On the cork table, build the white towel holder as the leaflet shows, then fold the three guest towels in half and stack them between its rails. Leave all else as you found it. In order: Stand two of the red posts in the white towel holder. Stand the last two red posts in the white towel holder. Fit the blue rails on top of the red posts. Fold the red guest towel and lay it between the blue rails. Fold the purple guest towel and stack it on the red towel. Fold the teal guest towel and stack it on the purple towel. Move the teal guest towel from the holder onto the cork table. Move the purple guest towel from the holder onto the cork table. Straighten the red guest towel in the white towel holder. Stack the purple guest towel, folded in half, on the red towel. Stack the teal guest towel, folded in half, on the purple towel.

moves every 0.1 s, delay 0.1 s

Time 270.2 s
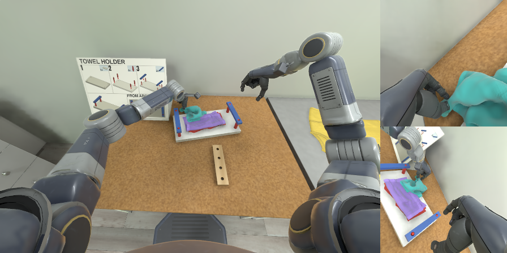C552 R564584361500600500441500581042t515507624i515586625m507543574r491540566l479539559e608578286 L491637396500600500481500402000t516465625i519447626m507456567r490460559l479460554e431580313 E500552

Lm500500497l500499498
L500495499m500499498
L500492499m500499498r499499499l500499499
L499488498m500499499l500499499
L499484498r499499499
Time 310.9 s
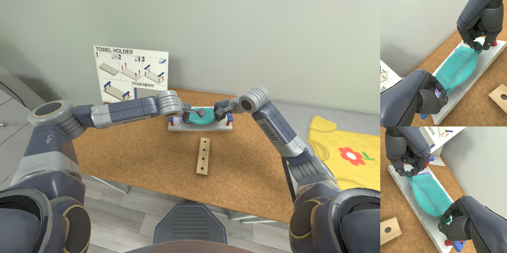C552 R535617353500600500459500591000t516547623i516563625m507545563r490543556l478542551e596603282 L494617350500600500471500404000t514451622i515436625m507455562r490457556l478458550e409567308 E500552

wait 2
R500500499
hold
L499498499
hold
L500499499
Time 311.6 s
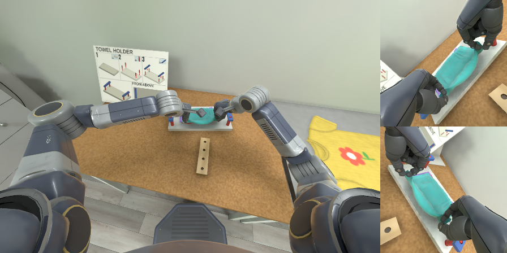C552 R535617353500600500459500591000t516547623i516563625m507545563r490543556l478542551e596603282 L494617350500600500471500404000t514451622i515436625m507455562r490457556l478458550e409566308 E500552

hold
hold
R499498510 L499498510
R499497521500501500500 L498497522500501500500
R498496531 L498497533500502500500e506495504
R497496537500502500500 L498497540500502500500
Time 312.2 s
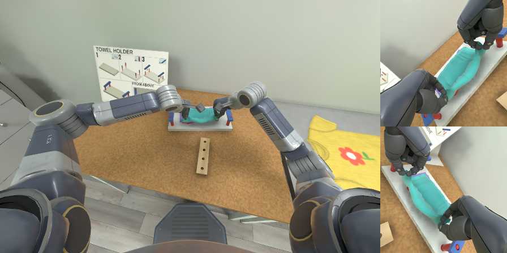C552 R535616360500600500459500591000t516547623i516563625m507545563r490543556l478542551e595601286 L494616357500600500470500404000t514451622i515436625m507455562r490457556l478458550e410566309 E500552

R498499538 L497499541
R498503537e488486519 L497502538
R498506536e488487517 L497506536
R498509532 L498509532
R499515515 L499515515
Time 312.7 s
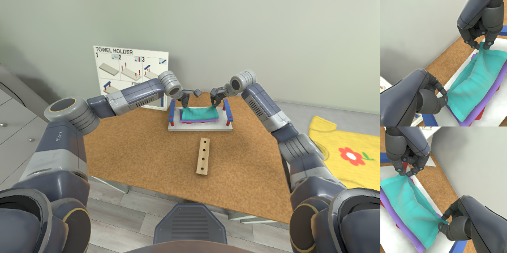C552 R534618380500600499461501592000t516547623i516563625m507545563r490543556l478542551e589593297 L493618379500600499469499405000t514451622i515436625m507455562r490457556l478458550e416566312 E500552

R500521497 L500521496
R501522483 L501522482e494509496
R501519477 L501519478
R500516484 L500515485
R500512494 L500512494
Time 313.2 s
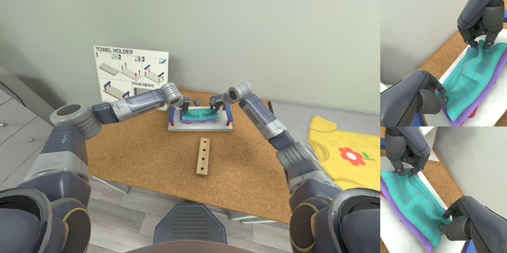C552 R534628377500600500461500592000t516547623i516563625m507545563r490543556l478542551e588599293 L493629375500600500469500405000t514451622i515436625m507455562r490457556l478458550e416571311 E500552

R500507499 L500507499500501500500
hold
Lt501497500
hold
hold
R500500501499500500500t500502499i500496499 L499501500498499500500t501499500i501505499m500500501l500500501
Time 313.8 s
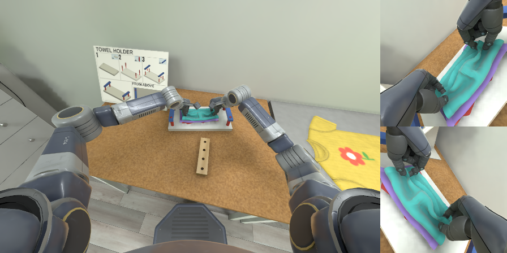C552 R534631376500600500461500592000t516547623i516563625m507545563r490543556l478542551e588601291 L493631375500600500468500405000t515451622i515435625m507455562r490457556l478458550e416573310 E500552

R500500503498501499500t499485504i499509503m500500502r500498502l500499501 L499501502497499501500t500516504i499492502m500501504r500502502
R500501503t499460504i499526503m500499505r500499503l501497504 L499501503t500542505i499473503m500502507r500502504l501502505
R500501503t500450502i499534501m499499509r500499506l500499506 L499501503t500554501i499464500m500501506r500502509l501503507
R500501503t500452497i500535497r500499505l500499504 L498501503499499500500t501550496i501466497m500500504l500501504
R500502503499501500500t500464492i501528493m500500506l500500502 L498502503t501537492i501474494m499500506r500501505l500500502
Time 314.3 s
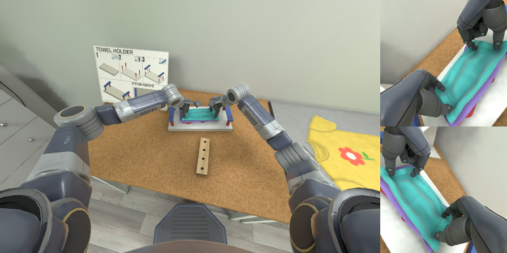C552 R534631378501600498462502592032t515516628i515583628m507543568r490542559l478539555e587600293 L493631376499600498469498405032t515484628i515416628m507457569r490459561l479460555e417573311 E500552

R500501503t500476492i502518494m500500503r500500502l500500502 L499501503t501524492i501484494r500500502l500500502
R500499502i501504499r500500502l501500502 L500499502i500498500m500500503l501501503
R500498502t500505502i500496501r500499503l501500503 L500498501501499500500t500488504i500513504l501501501
R500499502t500525507i500480505m500500498r500499501l501500500 L499498502t499465508i500530506m500500497r500500497l501500498
R500499502501501500500t500542508i500466505m500500497r500500498l500500497 L499499503t500452507i501540503
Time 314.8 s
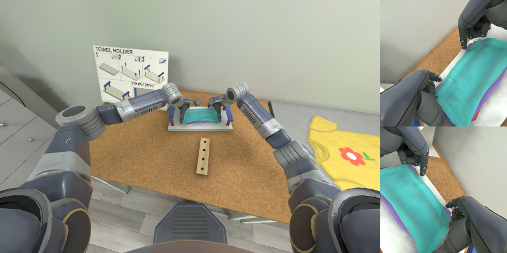C552 R534631379501600497463503593081t515479620i516606623m506543574r490541564l479539559e586599294 L493631378499600497470497405079t516520620i516396624m506457574r490459566l479461559e418573311 E500552

R500499503t501540504i501466503m500500497l501500497 L499499503t500469502i501525501m500500497r500500497l501500497
R500500503t501519501i500486501m500500497r500500497l501500497 L499500502500499500500t500491500i500504500m500500497r500500497l501499498
R500501503t500499499i499505500m500500497r500500497l501501498 L499501503t500486495i500508495m500500497l501499498
R500501503500501500500t500516495i500488496m500500497l500500498 L499501503t500491496i500505496m500500497r500500497l500500498
R500500502t500532494i502470494m500500497r500500497l500500498 L499500503i500505497m500500497l500500498
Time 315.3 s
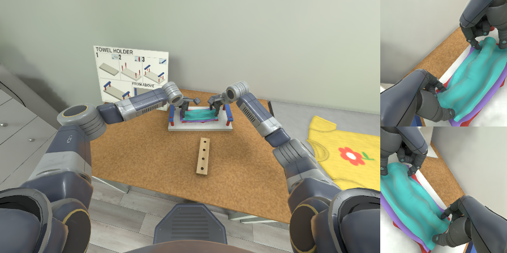C552 R534631382501600498463502593027t516517627i516575629m506543569r490540561l479540555e586598295 L492631380499600497471497404024t515481627i516429627m506457569r490460561l479460555e419573312 E500552

R500494501501500501500t500529496i502473495m500500497l500500498e502495502 L499493501502499499500t500489498i500509499m500500497r500499497l500500498
R500486499502500501500t500515498i501487498r500501498l500501499 L499484499503500499500t500491500i500507500m500499498r500499499l500499499
R501479498t500509498i501492498m500501500r499502500l500501500 L499478499t500494500i500505500m500499500l500499501
R500477498501500500500t500508498i501493498m500500502r499501502l500500502 L500477498501500500500t500499500i499500500m500500502r500500502l500500502e499487502
R500479499t500507498m500500503r500500503 L500479499t500501500m500500504r500500503l500501503
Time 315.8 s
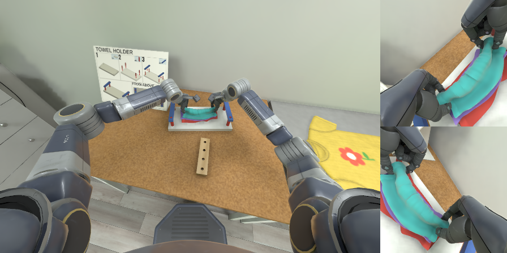C552 R534626382500600500464500593001t515535626i516559627m506544566r490541558l479541553e587596296 L492626380500600500471500404005t515467624i516439625m506456565r490459559l479459553e418571311 E500552

R499483499m500500503r500499503l500499503 L500483499m500500504
R499490499i501493498m500500503r500500503 L500490499m500500503r500500503l500501502
Rt500506498m500500503r500500502l501499502 Li500500501m500500503l501500502
Ri501494498r500500502
Rl501500501 Lr500500501
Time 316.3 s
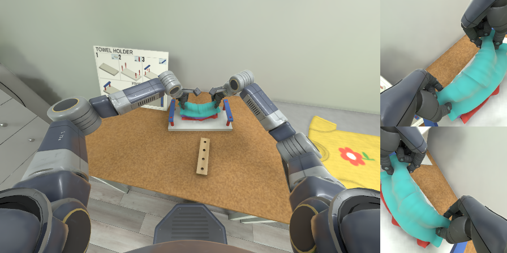C552 R534619382500600500464500593001t515535626i516560627m506544570r490541563l478539557e587593297 L492619380500600500472500404007t515469624i515437625m506456570r490459563l479461557e418567312 E500552

Rm500500501l500500501 Lm500500501l500500501
Rr500500501 Li500501499r500501501
Ri500494499m500500501 Lm500500501
R500499499
Rt500506499
hold
hold
Rl500500501
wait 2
R500508498t500503499i501497499m500500501 L500508498t500502501i500498501l500500501
R500517497t499487501i499512501r500500501 L500517497t499514502i499486502m500500501r500500501
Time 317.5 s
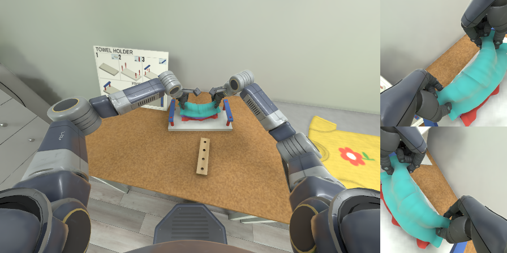C552 R534619382500600500464500593002t515535626i515560627m506544572r490541565l478539559e587593297 L492619380500600500472500404007t515469624i515438625m506456573r491460564l479461558e418567312 E500552

R500521497t500469500i499530500m500500501 L500520496t499529501i499471501
R500518497t500463498i499536498m500500501l501500501 L499517497t500532499i500468499m500500501
R500510497i500526497 L500510498m500500501
L500502499
Lt500504500
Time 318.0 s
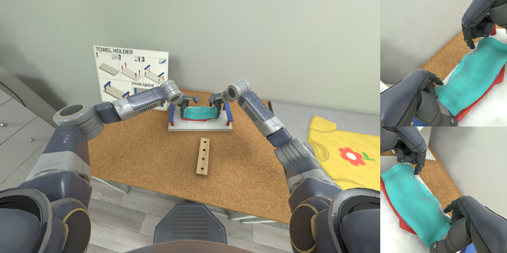C552 R534628381500600500464500593055t515500625i514595626m506544574r490541565l479539560e587598294 L492627380500600500472500404056t515501625i515404626m506456574r491460565l479461559e418572311 E500552

R500498499 L500498498
L499497499
R499497499
L500498499
hold
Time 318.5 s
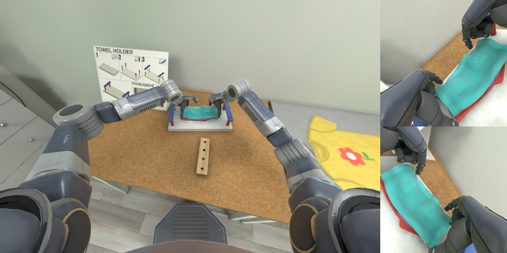C552 R534627381500600500464500593061t515495624i515598625m506544574r490541566l479539560e587598295 L492627380500600500472500404061t515505625i515402625m506456574r491460565l479461559e417572311 E500552

R500498499 L500498499e501497501
Le502496502
R500498499 L499498499
R500498499 L500498499
R500497499 L500498499
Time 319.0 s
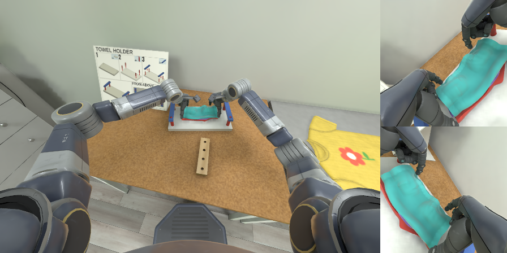C552 R534626381500600500464500593061t515495624i515598625m506544574r490541566l479539560e587597295 L492626379500600500472500404061t515505625i515402625m506456574r491460565l479461559e417570311 E500552

R500497499 L500497499
R500491499 L500491499
R499485499e502490505 L500485499
R499482499 L499482498
R500484498 L499483498
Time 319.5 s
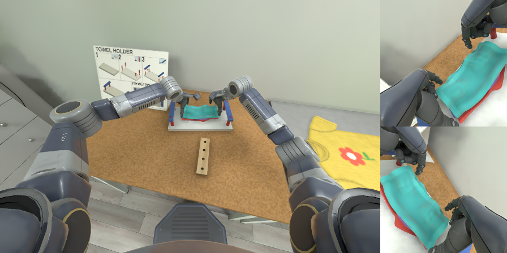C552 R534623381500600500464500593061t515495624i515598625m506544574r490541566l479539560e587595296 L492623380500600500472500404061t515505625i515402625m506456574r491460565l479461559e417569311 E500552

R500490498 L500490499
R500496499 L500497499
hold
hold
hold
